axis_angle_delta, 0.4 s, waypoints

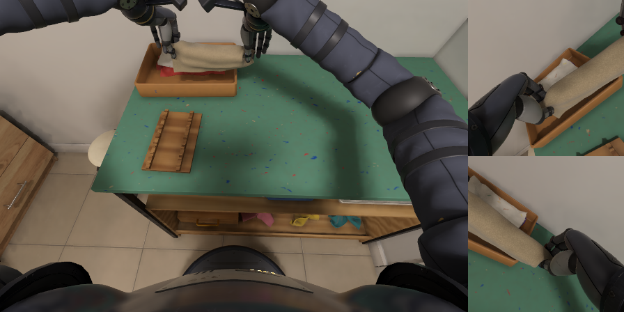R 650 -38 932, 7 1 -100, 100 -6 7, 2, tips 16 41 125, 21 65 125, 4 52 126, -13 53 122, -27 55 110. L 673 169 932, 7 -3 -100, -98 16 -7, 3, tips 15 -35 124, 21 -54 126, 4 -51 125, -12 -47 122, -28 -49 109. Base. Head 0 58. Camera 119 0 1261, 53 0 -85, 0 -100 0

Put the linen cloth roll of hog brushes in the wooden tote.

right position: -0.1 0.1 0.0; rotation: 0.16 0.48 0.86 0.6; gripper: 0.0; thumb: 0.0 0.5 -0.2; index: 0.0 -0.1 0.0; middle: 0.0 -0.3 -0.2; ring: 0.0 0.0 0.0; little: 0.0 0.1 0.0
left position: 0.1 -0.1 0.0; gripper: 0.0; thumb: 0.0 -0.6 -0.2; index: 0.0 0.5 -0.2; middle: 0.0 0.1 -0.1; ring: 0.0 -0.1 0.0; little: 0.0 -0.1 0.0
base: 0.3 0.0 2.0
head: 0.1 0.0
